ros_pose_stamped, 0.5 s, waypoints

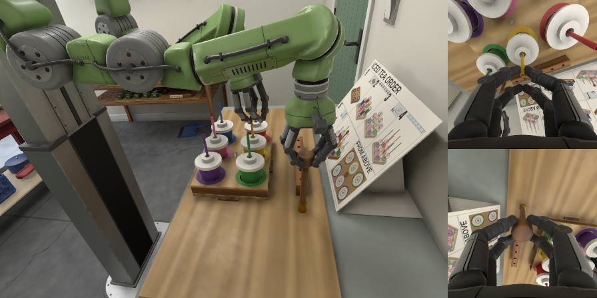R 629 -133 182, 1 0 -100, -99 -17 0, 16, tips 19 -16 146, 18 15 147, -18 18 146, -18 -18 146. L 502 37 197, 23 -12 -97, 47 88 0, 3, tips 18 9 147, 18 -10 147, -18 -5 147, -18 8 147. Base. Camera 579 -597 524, -23 80 -55, 97 20 -12
right_pose: {position: {x: 0.6292, y: -0.1325, z: 0.1816}, orientation: {x: -0.765, y: 0.644, z: -0.002, w: 0.001}}
right_gripper: {position: 0.0158}
right_thumb: {thumb_x: 0.0186, thumb_y: -0.0163, thumb_z: 0.1463}
right_index: {index_x: 0.0184, index_y: 0.0155, index_z: 0.1466}
right_middle: {middle_x: -0.0184, middle_y: 0.0177, middle_z: 0.1465}
right_ring: {ring_x: -0.0184, ring_y: -0.0177, ring_z: 0.1465}
left_pose: {position: {x: 0.5023, y: 0.0368, z: 0.1973}, orientation: {x: 0.241, y: 0.962, z: -0.032, w: 0.126}}
left_gripper: {position: 0.0030}
left_thumb: {thumb_x: 0.0183, thumb_y: 0.0092, thumb_z: 0.1468}
left_index: {index_x: 0.0184, index_y: -0.0098, index_z: 0.1473}
left_middle: {middle_x: -0.0184, middle_y: -0.0053, middle_z: 0.1468}
left_ring: {ring_x: -0.0184, ring_y: 0.0076, ring_z: 0.1466}
base: {forward: 0.0000, left: 0.0000, turn_left: 0.000}

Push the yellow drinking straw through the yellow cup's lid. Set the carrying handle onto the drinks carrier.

right_pose: {position: {x: 0.6284, y: -0.1319, z: 0.2083}, orientation: {x: -0.765, y: 0.644, z: -0.002, w: 0.001}}
right_gripper: {position: 0.0008}
right_thumb: {thumb_x: 0.0186, thumb_y: -0.0073, thumb_z: 0.1433}
right_index: {index_x: 0.0194, index_y: 0.0019, index_z: 0.1411}
right_middle: {middle_x: -0.0174, middle_y: 0.0031, middle_z: 0.1414}
right_ring: {ring_x: -0.0174, ring_y: -0.0016, ring_z: 0.1404}
left_pose: {position: {x: 0.5021, y: 0.0370, z: 0.1974}, orientation: {x: 0.241, y: 0.962, z: -0.032, w: 0.126}}
left_gripper: {position: 0.0055}
left_thumb: {thumb_x: 0.0183, thumb_y: 0.0110, thumb_z: 0.1469}
left_index: {index_x: 0.0184, index_y: -0.0115, index_z: 0.1474}
left_middle: {middle_x: -0.0184, middle_y: -0.0070, middle_z: 0.1469}
left_ring: {ring_x: -0.0184, ring_y: 0.0093, ring_z: 0.1466}
base: {forward: 0.0002, left: -0.0002, turn_left: 0.000}
